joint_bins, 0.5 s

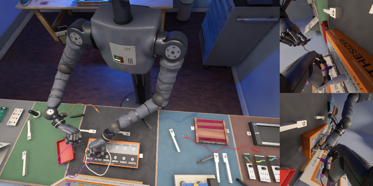R joints 11 40 -18 92 101 -49 -141, 559 -209 134, 83 30 -47, -34 94 0, 0, tips 17 35 106, 19 55 108, 7 45 62, -10 43 56, -22 41 51. L joints 18 0 -46 79 -18 -26 -37, 589 -79 75, 86 15 -48, -19 98 -4, 0, tips 18 -35 106, 20 -55 108, 7 -45 63, -10 -43 56, -22 -42 51. Torso joints 843. Base. Camera 541 228 944, -43 -18 -88, -26 96 -6

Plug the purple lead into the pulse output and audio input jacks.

128 128 128 128 128 128 128 1 128 128 128 128 128 128 128 128 128 128 128 128 128 128 128 125 128 128 130 126 127 128 0 129 129 129 129 129 127 128 128 128 128 128 128 128 128 128 128 128 128 128
